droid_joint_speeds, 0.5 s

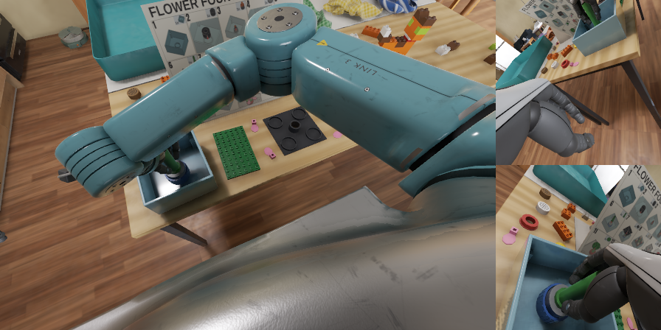R joints 93 -6 -99 99 56 -109 133, 423 54 80, 0 0 -100, 87 -49 0, 25, tips 14 26 125, 24 65 125, 6 65 125. L joints 44 102 -58 112 125 -39 -59, 381 420 82, 0 0 -100, -64 77 0, 10, tips 15 -29 124, 15 -64 126, 7 -43 74. Torso joints 256. Base. Camera 147 -26 490, 42 -19 -89, -41 -91 0

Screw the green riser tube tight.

[0.11, 0.58, -0.10, 0.52, -0.37, 1.08, -1.46, 0.69, 0.003, 0.002, 0.000, 0.000, 0.000, 0.000, 0.000, 0.000, 0.000, 0.01, 0.01, 0.00, 0.00, 0.01, 0.00, -0.01, 0.89, 0.000, 0.000, 0.000, 0.000, 0.000, 0.000, 0.000, 0.000, 0.000, -0.003, 0.000, 0.000, 0.000]
